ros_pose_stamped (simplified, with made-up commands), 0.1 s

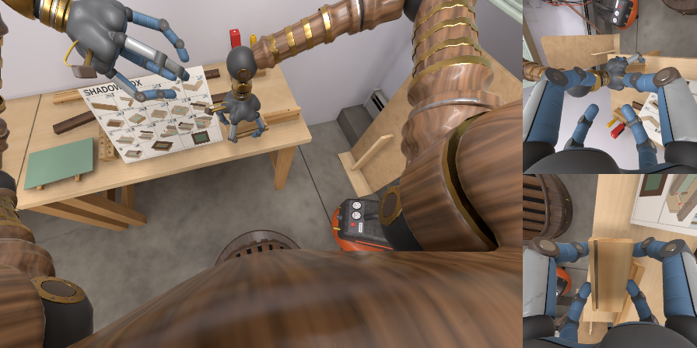R 586 -63 120, 7 10 -99, 83 -56 0, 85, tips 0 -54 179, 55 3 178, 3 50 177, -58 -2 178. L 538 74 425, -7 -70 -71, -66 57 -50, 67, tips 0 43 179, 44 0 179, 0 -44 179, -44 0 179. Base. Camera 95 -15 745, 41 -11 -91, -26 -97 0
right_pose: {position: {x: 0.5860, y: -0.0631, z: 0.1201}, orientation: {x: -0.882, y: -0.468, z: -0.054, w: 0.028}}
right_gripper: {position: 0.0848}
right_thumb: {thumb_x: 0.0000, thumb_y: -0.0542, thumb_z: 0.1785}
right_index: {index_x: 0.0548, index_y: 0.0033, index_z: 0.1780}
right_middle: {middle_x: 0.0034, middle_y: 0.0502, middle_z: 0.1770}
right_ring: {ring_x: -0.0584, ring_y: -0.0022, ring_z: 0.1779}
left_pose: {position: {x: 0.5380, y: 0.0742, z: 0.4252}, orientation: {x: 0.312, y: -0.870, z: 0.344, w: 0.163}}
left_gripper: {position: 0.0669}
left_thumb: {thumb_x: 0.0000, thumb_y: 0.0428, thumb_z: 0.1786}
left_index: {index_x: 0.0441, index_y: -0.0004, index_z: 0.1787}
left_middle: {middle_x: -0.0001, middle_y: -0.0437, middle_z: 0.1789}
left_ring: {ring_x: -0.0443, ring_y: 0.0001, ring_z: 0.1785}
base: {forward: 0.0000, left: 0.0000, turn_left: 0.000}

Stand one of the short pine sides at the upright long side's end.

right_pose: {position: {x: 0.5848, y: -0.0541, z: 0.1448}, orientation: {x: -0.846, y: -0.523, z: -0.092, w: 0.052}}
right_gripper: {position: 0.0696}
right_thumb: {thumb_x: 0.0000, thumb_y: -0.0417, thumb_z: 0.1752}
right_index: {index_x: 0.0382, index_y: -0.0104, index_z: 0.1728}
right_middle: {middle_x: -0.0030, middle_y: 0.0408, middle_z: 0.1743}
right_ring: {ring_x: -0.0495, ring_y: 0.0047, ring_z: 0.1760}
left_pose: {position: {x: 0.5562, y: 0.0762, z: 0.4216}, orientation: {x: 0.293, y: -0.876, z: 0.344, w: 0.168}}
left_gripper: {position: 0.0608}
left_thumb: {thumb_x: 0.0000, thumb_y: 0.0393, thumb_z: 0.1771}
left_index: {index_x: 0.0380, index_y: -0.0004, index_z: 0.1767}
left_middle: {middle_x: -0.0001, middle_y: -0.0377, middle_z: 0.1769}
left_ring: {ring_x: -0.0388, ring_y: 0.0001, ring_z: 0.1765}
base: {forward: 0.0000, left: -0.0001, turn_left: 0.000}
